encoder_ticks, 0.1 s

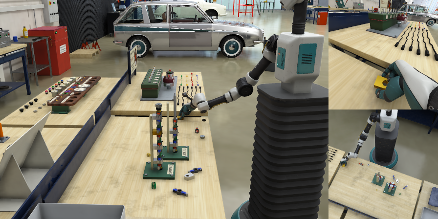R joints 20 22 43 -28 -36 119, 514 -550 758, 53 -1 -85, -2 -100 0, 24, tips 15 19 124, 15 72 126, 6 43 74, -10 41 66, -21 39 60. Torso joints 411. Base. Camera 919 1672 1587, -12 -94 -32, -99 13 -1
2278,2299,2533,1734,1633,3397,24,15,19,124,15,72,126,6,43,74,-10,41,66,-21,39,60,411,0,0,2048

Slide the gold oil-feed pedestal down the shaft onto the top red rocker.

2282,2297,2520,1725,1641,3405,18,15,23,124,15,67,126,6,43,74,-10,41,66,-21,39,60,411,0,0,2048
